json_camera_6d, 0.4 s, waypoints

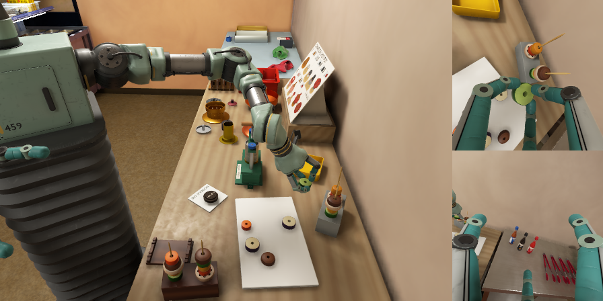R -298 58 377, 98 15 -12, -19 67 -72, 142, tips 0 -82 147, 71 41 147, -71 41 147. L 244 93 875, 57 64 51, 82 -46 -35, 27, tips 0 15 141, 25 -8 145, -24 -6 145. Base. Camera 764, -2 -82 -57
{"right": {"position": [-0.298, 0.058, 0.377], "rotation": [0.030, -0.726, -0.687, -0.191, 0.671, -0.717], "gripper": 0.142, "thumb": [0.000, -0.082, 0.147], "index": [0.071, 0.041, 0.147], "middle": [-0.071, 0.041, 0.147]}, "left": {"position": [0.244, 0.093, 0.875], "rotation": [-0.012, -0.622, 0.783, 0.819, -0.455, -0.348], "gripper": 0.027, "thumb": [0.000, 0.015, 0.141], "index": [0.025, -0.008, 0.145], "middle": [-0.024, -0.006, 0.145]}, "base": [0.000, 0.000, 0.000]}

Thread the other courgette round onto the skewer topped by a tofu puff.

{"right": {"position": [-0.297, 0.058, 0.377], "rotation": [0.029, -0.726, -0.687, -0.191, 0.671, -0.717], "gripper": 0.142, "thumb": [0.000, -0.082, 0.147], "index": [0.071, 0.041, 0.147], "middle": [-0.071, 0.041, 0.147]}, "left": {"position": [0.291, 0.028, 0.880], "rotation": [0.343, -0.578, 0.740, 0.747, -0.310, -0.588], "gripper": 0.013, "thumb": [0.000, 0.014, 0.141], "index": [0.008, -0.004, 0.138], "middle": [-0.006, -0.004, 0.138]}, "base": [0.000, 0.000, 0.000]}
